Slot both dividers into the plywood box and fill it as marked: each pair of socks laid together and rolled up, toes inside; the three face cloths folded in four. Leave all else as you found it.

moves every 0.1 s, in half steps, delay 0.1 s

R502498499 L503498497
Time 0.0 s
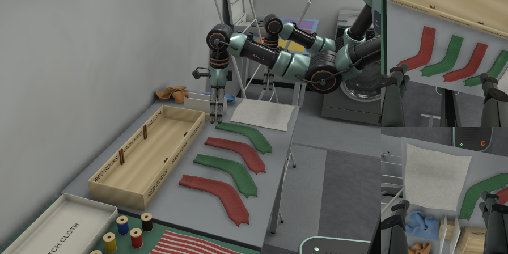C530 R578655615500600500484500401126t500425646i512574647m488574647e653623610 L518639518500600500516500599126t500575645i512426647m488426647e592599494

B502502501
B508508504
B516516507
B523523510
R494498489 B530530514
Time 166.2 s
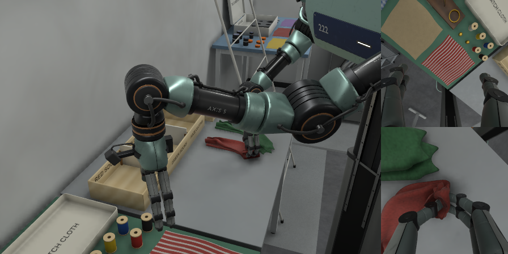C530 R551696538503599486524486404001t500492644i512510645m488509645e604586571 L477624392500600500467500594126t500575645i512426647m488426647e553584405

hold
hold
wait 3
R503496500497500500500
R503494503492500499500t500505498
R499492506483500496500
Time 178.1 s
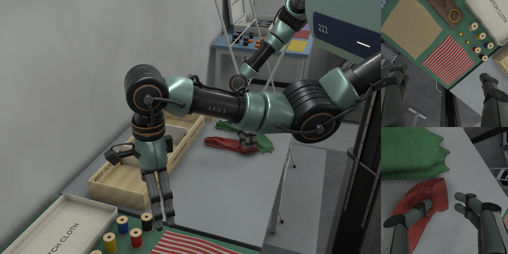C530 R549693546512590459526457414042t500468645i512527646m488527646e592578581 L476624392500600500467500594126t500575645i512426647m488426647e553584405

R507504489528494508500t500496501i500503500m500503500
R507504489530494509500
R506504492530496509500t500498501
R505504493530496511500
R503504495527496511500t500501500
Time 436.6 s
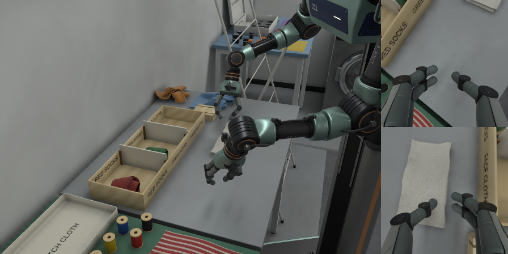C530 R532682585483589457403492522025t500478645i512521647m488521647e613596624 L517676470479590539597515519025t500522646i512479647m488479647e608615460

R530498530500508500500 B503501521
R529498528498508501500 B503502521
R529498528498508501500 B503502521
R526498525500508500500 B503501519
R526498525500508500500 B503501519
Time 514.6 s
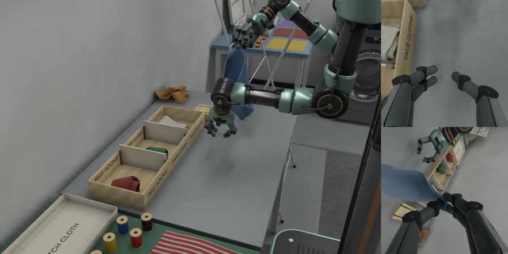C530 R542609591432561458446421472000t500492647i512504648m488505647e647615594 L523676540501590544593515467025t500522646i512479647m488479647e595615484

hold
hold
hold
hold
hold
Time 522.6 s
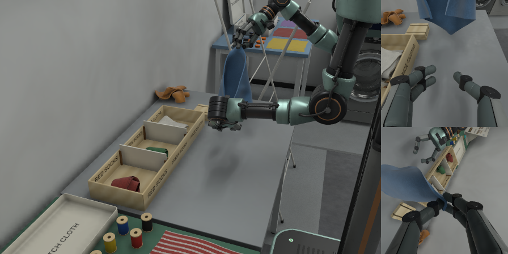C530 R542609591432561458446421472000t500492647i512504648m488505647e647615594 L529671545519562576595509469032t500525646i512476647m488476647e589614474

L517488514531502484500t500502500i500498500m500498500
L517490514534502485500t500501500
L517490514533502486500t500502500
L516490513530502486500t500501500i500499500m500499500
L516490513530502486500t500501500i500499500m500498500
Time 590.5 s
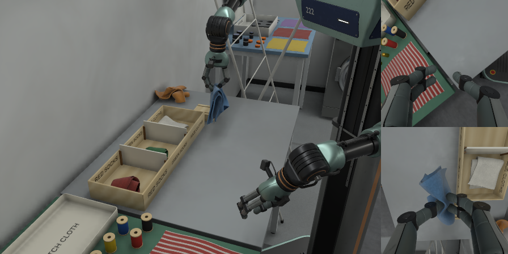C530 R519646577497600500408497538004t500491643i512511646m488512646e560556639 L536676437454585526585533542030t500524646i512477647m488477647e636614450

R474494500497536500500
R473494502499536498500
R472494500499536498500
R470494501499536498500
R470494501499536498500
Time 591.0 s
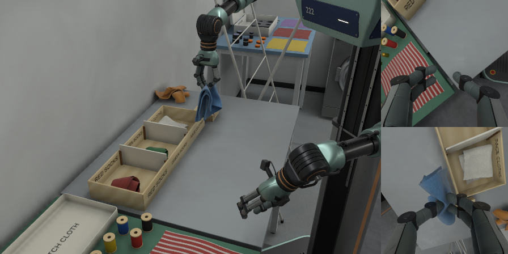C530 R510645577499600499426500567003t500491643i512511646m488512646e562566636 L536676437454585526585533542030t500524646i512477647m488477647e636614450

R470496501497538497500
R472496500497536497500
R472496500499534498500
R472496500502534499500
R473496502502534499500
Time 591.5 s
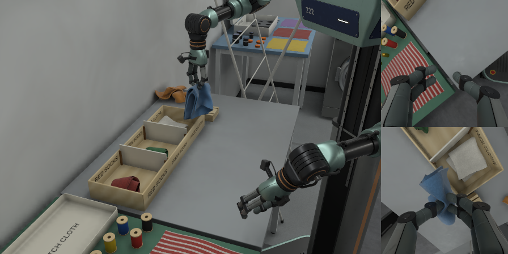C530 R502644578501600497452503588003t500491643i512510645m488512646e562577630 L536676437454585526585533542030t500524646i512477647m488477647e636614450

R474496500499534498500
R476496502500532500500
R477498501498530501500
R480498501498530501500
R478498502498532501500
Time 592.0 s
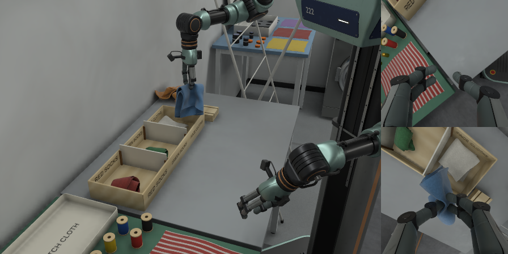C530 R494644578500600496480504598003t500491643i512510645m488512646e560582625 L536676437454585526585533542030t500524646i512477647m488477647e636614450

R478500502497534500500
R478502502496534501500
R478502502497532503500
R477500504496532501500
R480502504494530502500
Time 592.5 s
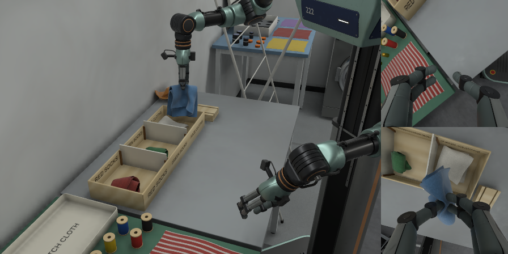C530 R488645579499600493508507599003t500491643i512510645m488512646e558584623 L536676437454585526585533542030t500524646i512477647m488477647e636614450

R483504501494528502500
R486504501494526502500
R487504500493522501500
R490506500493516501500
R492506499493512504500
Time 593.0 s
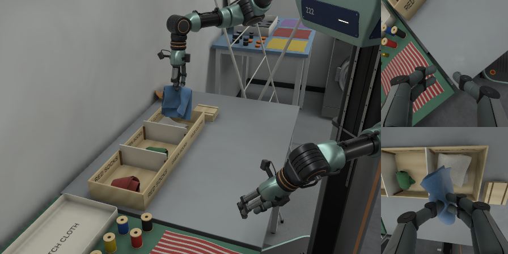C530 R483647579495599487532514594003t500491643i512510645m488511646e557584622 L536676437454585526585533542030t500524646i512477647m488477647e636614450

R496508498493508504500
R497514497490504503500
R499520496488500505500
R500530497487500506500
R502536496487500506500
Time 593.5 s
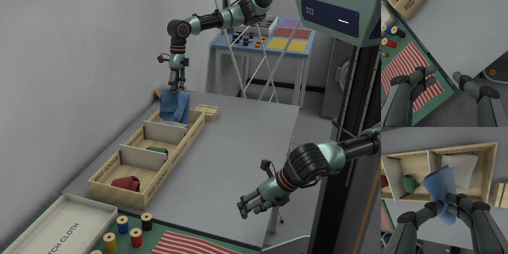C530 R481652579491597477535524590003t500490643i512510645m488511646e559584623 L536676437454585526585533542030t500524646i512477647m488477647e636614450

R503536497487500506500m500492497
R502536499487500506500
R504532505489500506500
R506528508491500505500
R509524514491500505500
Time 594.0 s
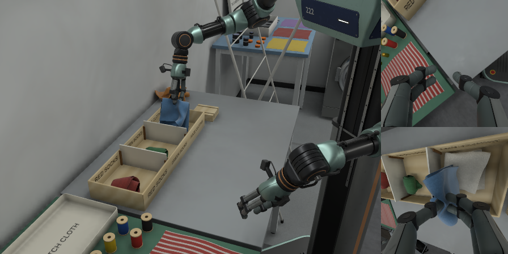C530 R481662579487593467533535587003t500490644i512510645m488511646e562587622 L536676437454585526585533542030t500524646i512477647m488477647e636614450

R510524518493502504500
R511526522494502502500
R511526522496500501500
R514528523500500500500t500509496
R512528524504500499500i500493498
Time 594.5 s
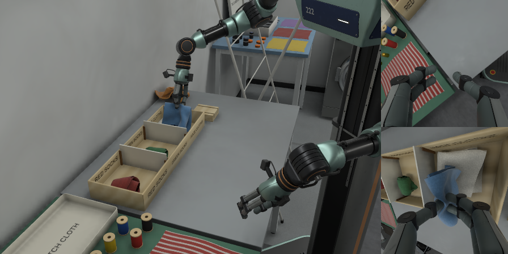C530 R483669584486592462533540585003t500490644i512510645m488511646e564587623 L536676437454585526585533542030t500524646i512477647m488477647e636614450

R513528525510500497500
R513528525515500496500
R512526524516500494500m500492497
R511524522518500493500
R510520518518500493500i500493497
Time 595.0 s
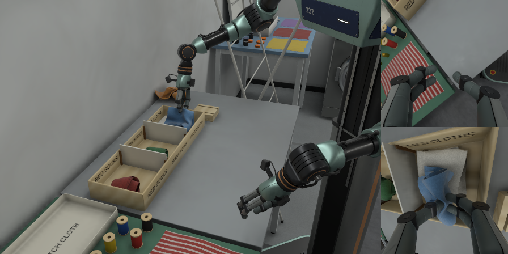C530 R486678592490596475535527590003t500490644i512510646m488511646e565591619 L536676437454585526585533542030t500524646i512477647m488477647e636614450

R508518516516500494500
R507516512518500493500
R507516512518500493500
R507514512518500493500
R506512511516500494500
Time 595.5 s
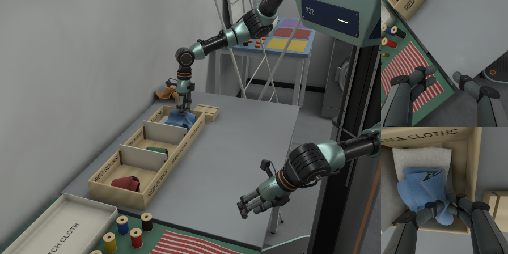C530 R488683596496599488536512593003t500491643i512510646m488511646e564595615 L536676437454585526585533542030t500524646i512477647m488477647e636614450

R505508506513500497500
R503504503509500498500
R503500500
hold
hold
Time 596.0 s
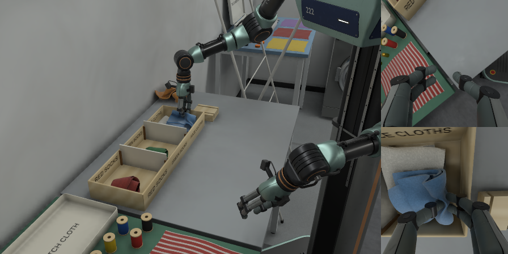C530 R489685598499600497536504593003t500491643i512510646m488511646e563597611 L536676437454585526585533542030t500524646i512477647m488477647e636614450

hold
R503502500512500495500
R500506500522500492500
R499506498528500490500t500505499i500495498m500494498
R499506498529500489500t500497501i500501500m500501500
R500502497528500490500t500492502i500505500m500504500
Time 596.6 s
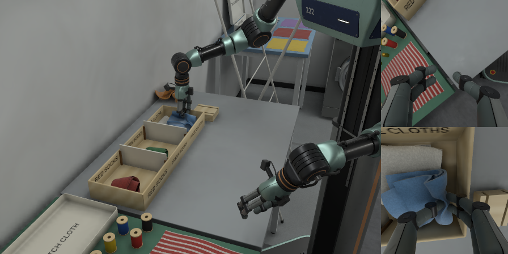C530 R488686598505599512535487593003t500491643i512511646m488512647e559603601 L536676437454585526585533542030t500524646i512477647m488477647e636614450

R502498496522500492500t500491502i500505500m500504500
R502496496518500493500t500489502i500508500m500508500
R502496499516500494500t500493501i500505500m500505500
R500496497515500496500t500494500i500506500m500506500
R502494496512500495500
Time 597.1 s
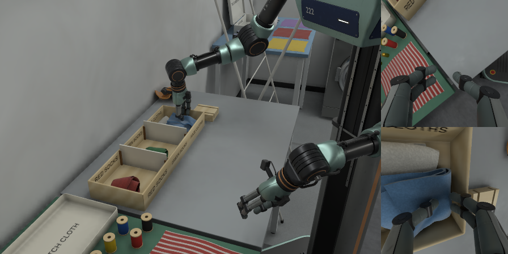C530 R488686598512595530534467588023t500479646i512519646m488519647e556606592 L536676437454585526585533542030t500524646i512477647m488477647e636614450

R502494496510500497500t500497500i500503500m500503500
R500492497509500498500
R500486497506500498500
R500478497
R501468494503500500500
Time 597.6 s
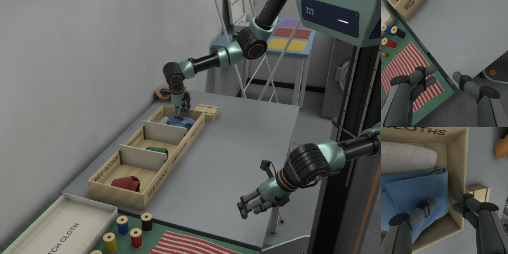C530 R488684597514591538533460585030t500476645i512523646m488523647e554606589 L536676437454585526585533542030t500524646i512477647m488477647e636614450

R501462494
R499458493503500497500
R500460490503500497500
R496464480506500498500
R494466468507500496500t500501500m500499500
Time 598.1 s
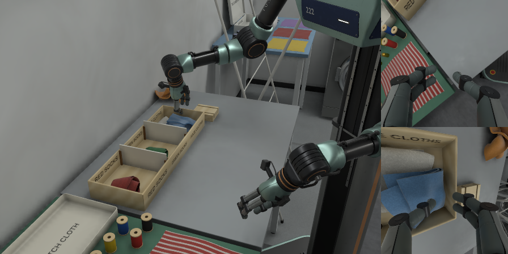C530 R487675596515591540532458585030t500476646i512523646m488523647e555606590 L536676437454585526585533542030t500524646i512477647m488477647e636614450

R494468455510500497500
R495472450512500495500
R494476455510502497500
R497484468507502496500
R500492484
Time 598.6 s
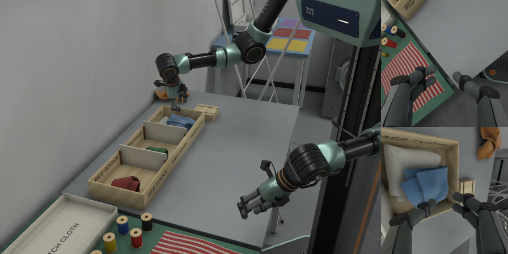C530 R485667585518586547531449580029t500477645i512523646m488522647e551608579 L536676437454585526585533542030t500524646i512477647m488477647e636614450

hold
hold
hold
R494506499497500503500
R483516498493500504500
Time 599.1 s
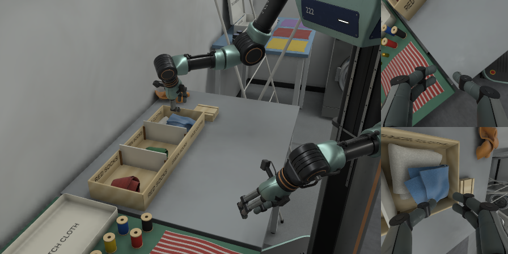C530 R485667583519585549531448579029t500477645i512523646m488522647e550608576 L536676437454585526585533542030t500524646i512477647m488477647e636614450

R470526499488500505500
R463532499485500507500
R466536500487500506500
R476534499488498505500i500499500
R489530499
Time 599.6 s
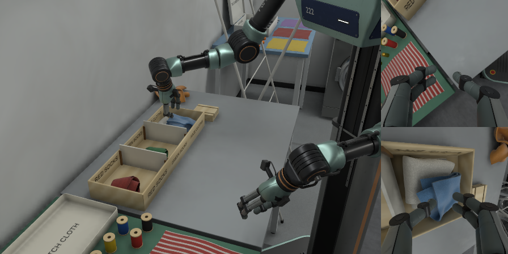C530 R476676582516591539533458585029t500477645i512523646m488522647e543605576 L536676437454585526585533542030t500524646i512477647m488477647e636614450

R501526502t500501500i500500501
R506524501i500499500
R504522502m500499500
R503518503
R502512506
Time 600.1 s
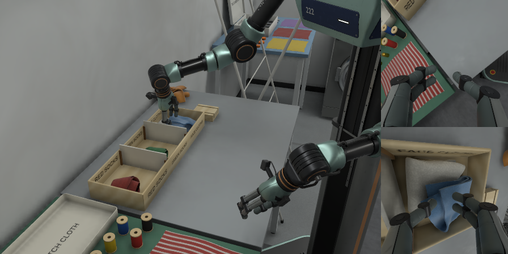C530 R476683583515592537533460586027t500478645i512522647m488522647e542604574 L536676437454585526585533542030t500524646i512477647m488477647e636614450

R504506507503500500500t500504499i500497499m500497499
R505500509504500499500t500502500i500498500m500498500
R506498508506500498500t500503499i500498499m500497499
R508498509507500496500t500502500i500498500m500498500
R508500509509500498500i500499500m500499500
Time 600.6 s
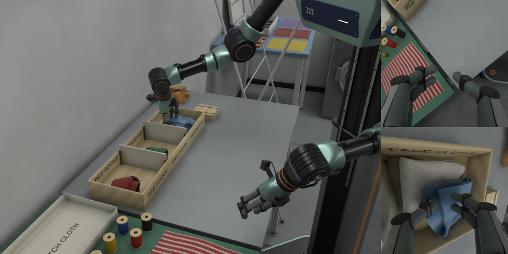C530 R477685585516590541532456584022t500480645i512519646m488519646e541604573 L536676437454585526585533542030t500524646i512477647m488477647e636614450

R505498509509500498500t500505498i500496499m500497499
R504498507509500498500t500499500i500501500m500501500
R503498503506500498500t500502500i500498500m500498500
R503500500506500498500t500500501i500499501m500499501
Rt500502501i500497501m500497501
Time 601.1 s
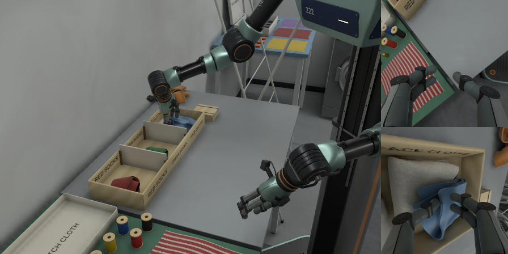C530 R477685587518587547531450581017t500483645i512517646m488517646e539603571 L536676437454585526585533542030t500524646i512477647m488477647e636614450

R502498499503500500500t500503501i500497501m500496501
R502498499502500499500t500504500i500496500m500495500
R502498496502500499500t500505500i500495500m500494500
R500498497503500500500t500505500i500495500m500494500
R502498499503500500500t500504500i500495500m500495500
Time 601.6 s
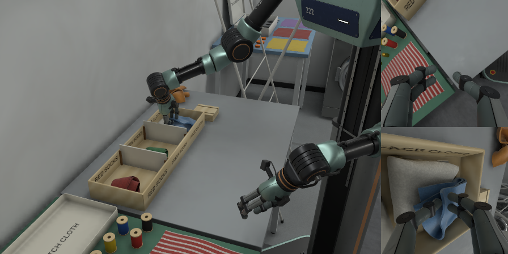C530 R477685586519585549531448580007t500488645i512512647m488511647e538602569 L536676437454585526585533542030t500524646i512477647m488477647e636614450

Rt500504500i500495500m500494500
Rt500505500i500494500m500494500
Ri500494500m500493500
Rt500501499i500493499m500492499
Ri500492499
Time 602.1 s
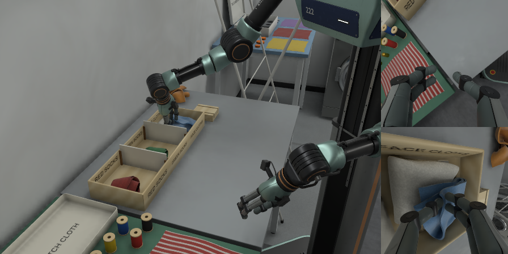C530 R477685586519585550531447579001t500489647i512508648m488507649e538602569 L536676437454585526585533542030t500524646i512477647m488477647e636614450

Rt500510496i500493497m500492496
Rt500516494i500491495m500489494
Rt500520492i500488494m500487493
Ri500488494
hold
R502498499
R500496497496502501500
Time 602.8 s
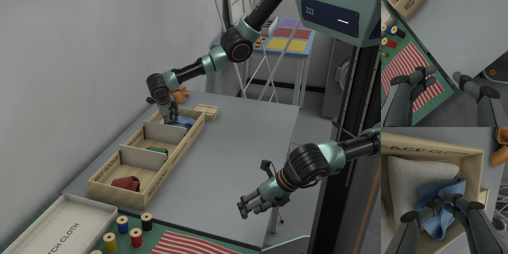C530 R477685586519585550531447579000t500490647i512506648m488506649e538602569 L536676437454585526585533542030t500524646i512477647m488477647e636614450

R498496494493502504500
R495496494491504505500
R495496494488504505500
R492494494487504506500
R494494492487504506500
